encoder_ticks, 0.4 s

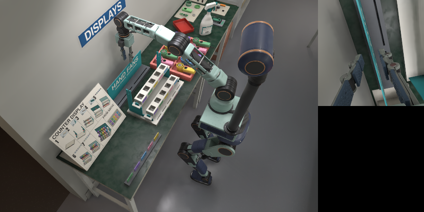R joints -7 48 -17 45 12 88 85, 670 0 222, 0 -1 -100, -100 0 0, 36. Torso joints 292. Base. Camera -27 914 1266, 27 -52 -81, -89 -46 0
1966,2596,1849,2565,2188,3046,3015,36,292,0,0,2048

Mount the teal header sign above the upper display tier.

1954,2588,1850,2590,2189,3023,3022,22,292,0,0,2048
